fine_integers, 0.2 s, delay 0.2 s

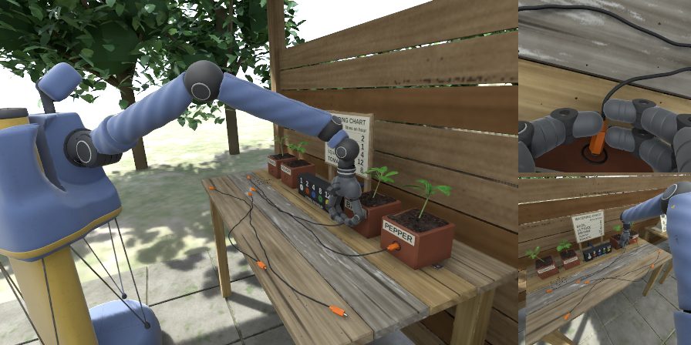R 303 -1143 42, 0 1 -100, 54 84 1, 1, tips 0 -13 158, 15 8 159, -15 12 161. Base. Camera -626 -1305 524, 85 44 -29, 44 -89 -7
30263,-114276,4225,8827,30125,141,56,0,-1314,15819,1517,833,15925,-1517,1150,16063,0,0,0

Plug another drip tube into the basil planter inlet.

31241,-115203,4307,8706,30162,146,0,0,-1126,15729,1517,696,15834,-1517,755,15868,-7,6,-4
